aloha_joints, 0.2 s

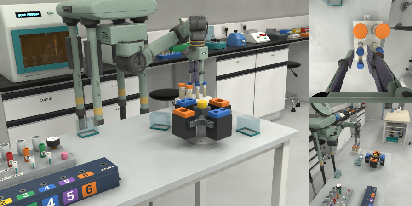R joints -103 105 65 130 62 99 58, 495 183 942, 0 0 -100, -100 0 0, 32. Torso joints 591. Base. Camera 1645 -842 1302, -79 54 -29, 57 82 -4
[-1.799, 1.825, 1.127, 2.260, 1.089, 1.733, 1.010, 0.27, 0.591, 0.000, 0.000, 0.000]

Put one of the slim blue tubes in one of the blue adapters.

[-1.801, 1.806, 1.157, 2.283, 1.120, 1.714, 1.003, 0.27, 0.591, 0.000, 0.000, 0.000]
